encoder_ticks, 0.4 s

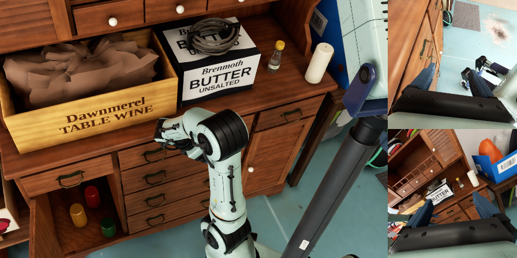R joints 0 -49 -2 133 64 46 111, 206 -131 995, 71 69 -14, 61 -70 -37, 94. L joints 61 -15 5 135 50 62 40, 178 306 698, 48 -50 -72, -73 -68 0, 80. Torso joints 150. Camera -551 139 1763, 58 19 -79, 39 -92 7
2043,1488,2030,3561,2775,2577,3316,94,2746,1880,2104,3585,2611,2753,2506,80,150

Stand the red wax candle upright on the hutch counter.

2043,1488,2030,3561,2775,2576,3316,94,2846,2000,1930,3630,2666,2743,2287,80,150
